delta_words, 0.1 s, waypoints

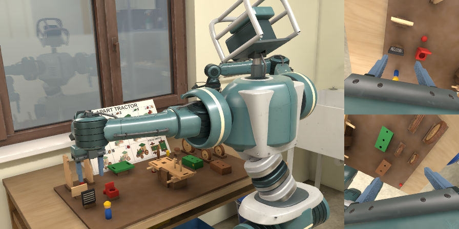R 173 410 1519, 2 100 1, 15 -1 99, 110. L -314 509 1147, 0 100 0, 81 0 58, 67. Base. Camera 640, -1 25 97, 100 4 0

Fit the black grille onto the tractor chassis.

R near 1 tipaway 0 L left 14 down 28 near 10 tipaway 0 B500500500
